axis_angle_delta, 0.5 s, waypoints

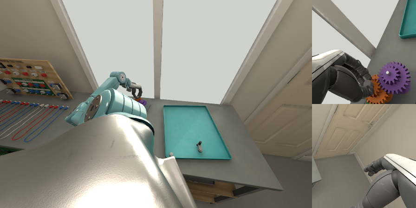R 459 -111 506, 0 0 -100, 100 0 0, 96, tips 15 -12 123, 21 106 124, 4 106 125. L 160 712 100, 0 0 -100, -85 -52 0, 11, tips 15 -35 124, 24 -61 125, 6 -60 125. Base. Head 71 42. Camera 92 79 578, 24 71 -66, 95 -32 0

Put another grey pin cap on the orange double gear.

left position: 0.0 0.0 -0.8; gripper: 0.0; thumb: 0.0 -1.2 -0.4; index: -0.2 0.6 -0.2; middle: 0.0 0.7 -0.3
base: 0.0 0.0 0.0
